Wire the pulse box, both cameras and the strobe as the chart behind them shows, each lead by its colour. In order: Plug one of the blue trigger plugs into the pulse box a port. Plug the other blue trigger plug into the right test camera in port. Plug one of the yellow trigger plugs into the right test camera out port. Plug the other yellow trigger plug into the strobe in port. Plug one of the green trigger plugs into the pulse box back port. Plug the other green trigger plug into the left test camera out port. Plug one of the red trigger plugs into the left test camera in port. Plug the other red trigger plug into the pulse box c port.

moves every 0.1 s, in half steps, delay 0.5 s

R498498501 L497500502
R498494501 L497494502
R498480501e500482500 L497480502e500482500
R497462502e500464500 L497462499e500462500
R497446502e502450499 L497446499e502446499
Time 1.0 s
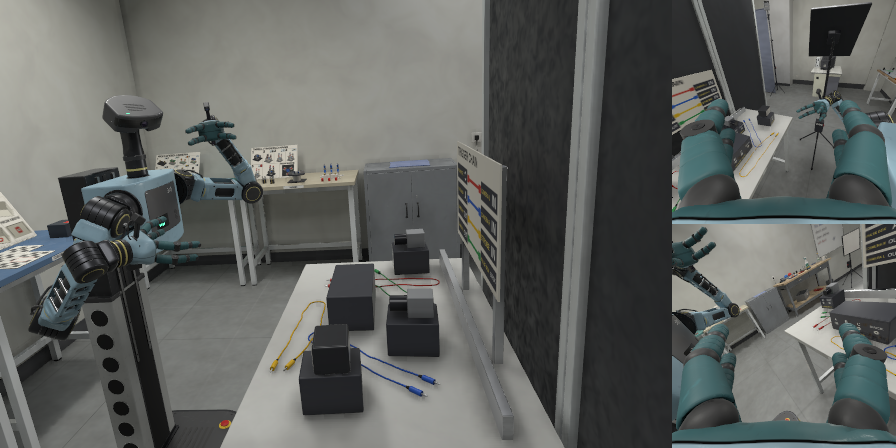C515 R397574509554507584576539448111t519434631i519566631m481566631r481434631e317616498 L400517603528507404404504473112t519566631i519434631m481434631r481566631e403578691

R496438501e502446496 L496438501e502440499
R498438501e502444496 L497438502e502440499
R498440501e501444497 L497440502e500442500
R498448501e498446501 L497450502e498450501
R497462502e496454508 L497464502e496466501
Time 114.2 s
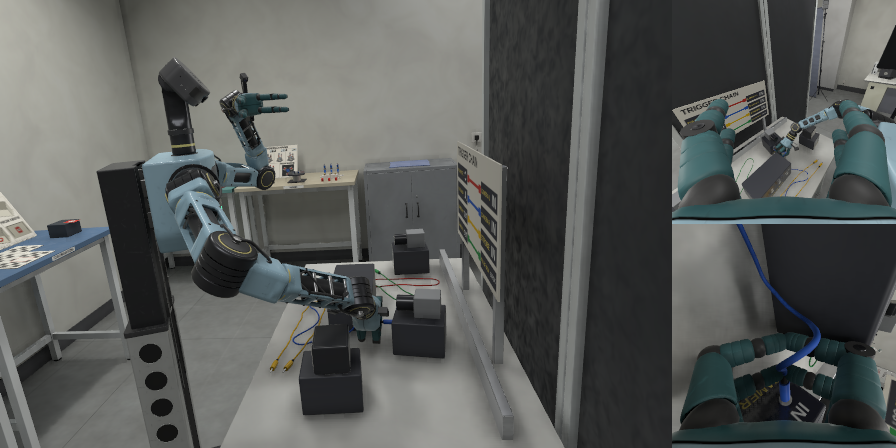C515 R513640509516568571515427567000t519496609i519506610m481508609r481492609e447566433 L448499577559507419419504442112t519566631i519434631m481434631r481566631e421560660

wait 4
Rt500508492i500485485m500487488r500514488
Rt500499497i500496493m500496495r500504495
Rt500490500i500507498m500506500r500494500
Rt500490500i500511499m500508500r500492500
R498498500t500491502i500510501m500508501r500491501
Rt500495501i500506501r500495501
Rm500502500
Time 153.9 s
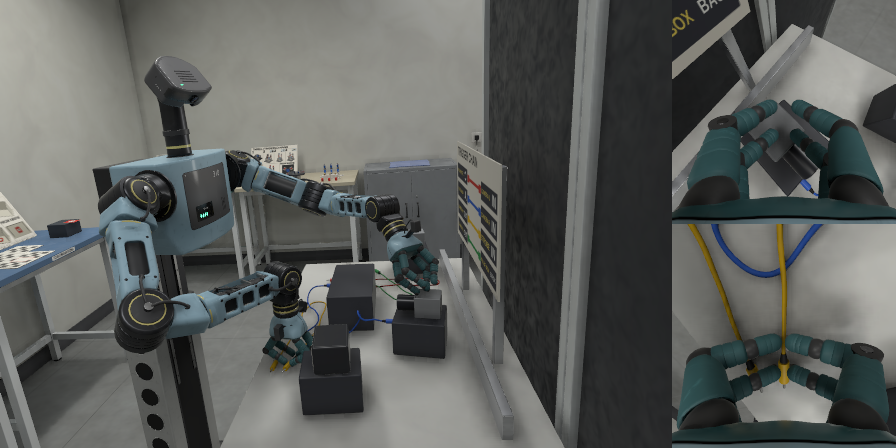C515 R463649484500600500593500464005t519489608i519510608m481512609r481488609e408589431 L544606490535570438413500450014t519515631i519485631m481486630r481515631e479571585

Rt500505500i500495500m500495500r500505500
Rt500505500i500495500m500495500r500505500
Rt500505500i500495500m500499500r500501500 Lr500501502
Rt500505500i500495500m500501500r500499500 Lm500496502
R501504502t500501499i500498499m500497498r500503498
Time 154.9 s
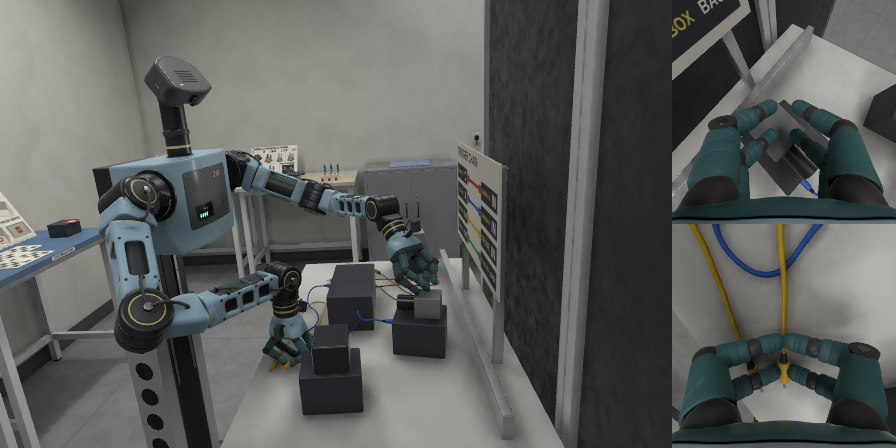C515 R463649484500600500593500464000t519494609i519507609m481511610r481489610e408589431 L544606490535570438413500450014t519515631i519485631m481486631r481515631e479571585

hold
R500510500 Lm500495501
Lr500503501
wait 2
R500506500
R500502500
hold
R500500500
R500498500
hold
R501498502 Lm500496502
R501496502
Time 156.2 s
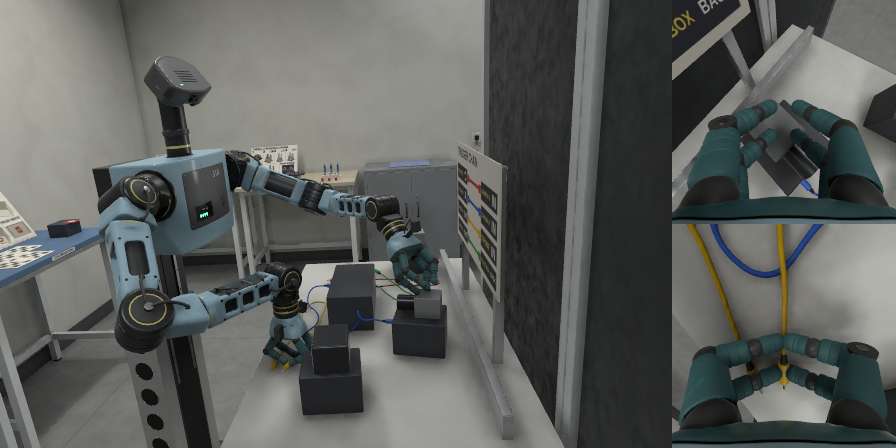C515 R463650484500600500593500464000t519494609i519506609m481509609r481490609e408590432 L544606490535570438413500450014t519515631i519485631m481485631r481515631e479571585

hold
R500496500 Lr500502502
Rt500502498 Lm500495502
Rt500503498i500496497m500494496r500506496
Rm500494496r500506496
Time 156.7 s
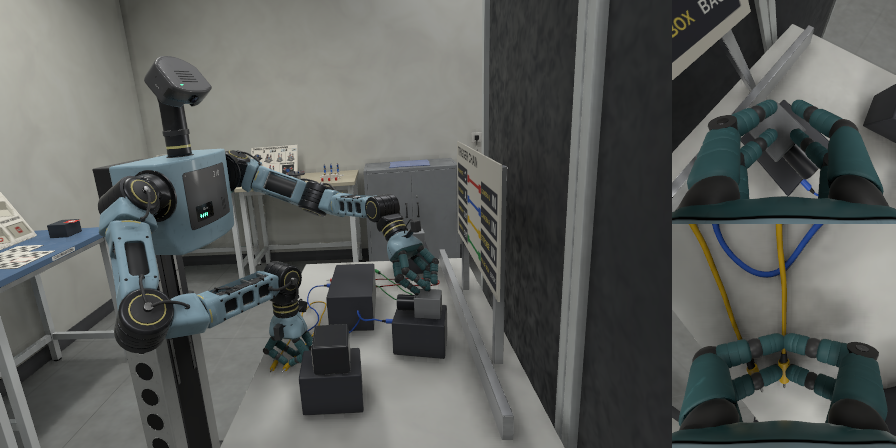C515 R463649484500600500593500464000t519494609i519506609m481509609r481491609e408589431 L544606490535570438413500450014t519515631i519485631m481485631r481515631e479571585

R503500501i500495497
Rt500503498i500495496m500493495r500507495
Ri500494496 Lm500496501
R500502500t500504497m500492494r500508494 Lr500503501
R500504500i500493495
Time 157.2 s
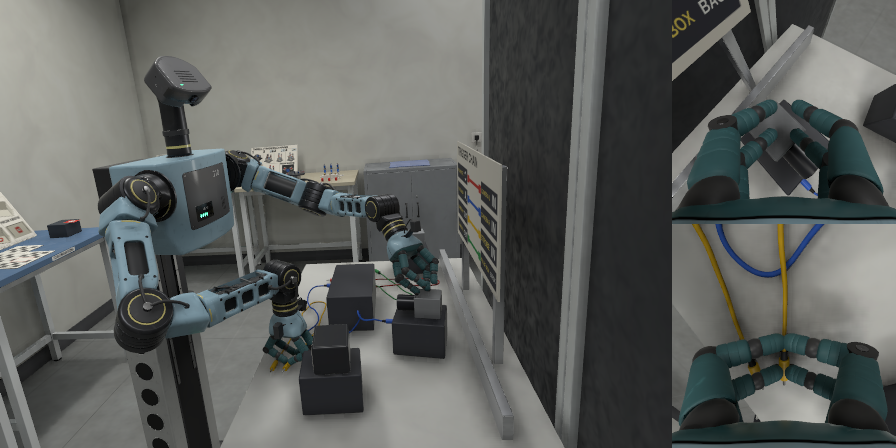C515 R463648484500600500593500464000t519494608i519506608m481509609r481491609e408589431 L544606490535570438413500450014t519515631i519485631m481485631r481515631e479571585

R500506500m500491493r500509493
R500508500t500505496i500492494m500490493r500510493
R500510500m500490492r500510492
Ri500492493m500489492r500511492
R500510500t500506496i500491493
R500510500i500491492m500488491r500512491
Rt500506495i500490492
Rt500507495m500487491r500513491
Ri500489491m500487490r500513490
Rt500507494m500486489r500514489
Ri500488490
Rt500508493m500485488r500515488
Ri500487489 Lr500503501
Ri500487488m500484487r500516487
Rt500508493
Rt500509493i500486487m500483486r500517486 Lm500496501
hold
hold
Ri500486488
hold
hold
hold
hold
hold
hold
Lm500497501
Lr500502501
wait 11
R500512500
R500514500
R500516500
R500518500
hold
R500520500
L503516501
hold
Rm500484487r500517487
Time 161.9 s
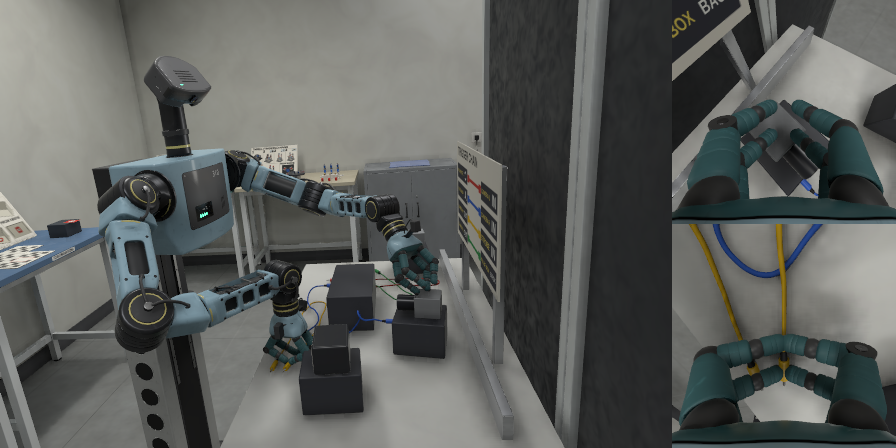C515 R463649484500600499593500464000t519495607i519505607m481508608r481491608e408589432 L544606490535570438413500450014t519515631i519485631m481485631r481515631e479571585

hold
Lm500498501
hold
Lr500503502
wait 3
R500512500
R500508500t500506494i500489490m500486490r500514490
R500504500t500498499i500499497m500495497r500505497 Lm500499501
R500502500t500491501i500508501m500505501r500495501
Rt500490502i500511502m500507502r500493502 L503514501
Rt500492502m500509502r500491502
Rm500505501r500495501 Lr500503501
L501514502500500500500
hold
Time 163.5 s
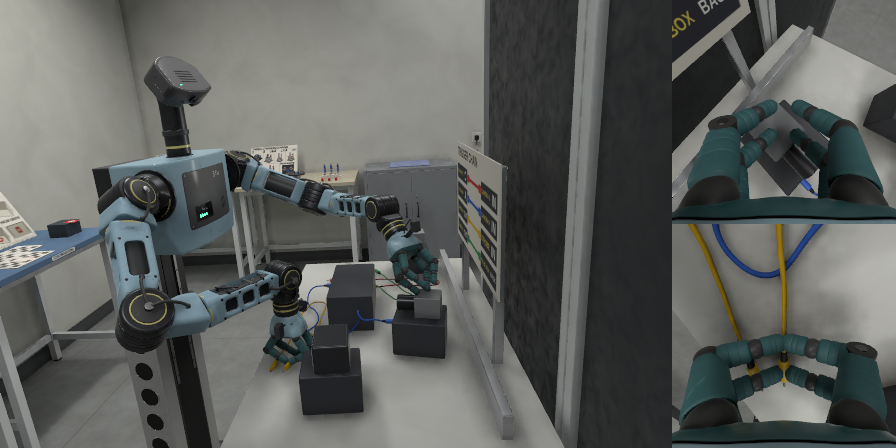C515 R463649484500600499593500464000t519494607i519505607m481509607r481491607e408590432 L544606490535570438413500450014t519515631i519485631m481485631r481515631e479572585

Rt500502500i500498500m500498500r500502500
Rt500505500i500495500m500495500r500505500
R500502500
Rt500505500i500495500m500495500r500505500 Lr500502501
Rt500505500i500495500m500495500r500505500
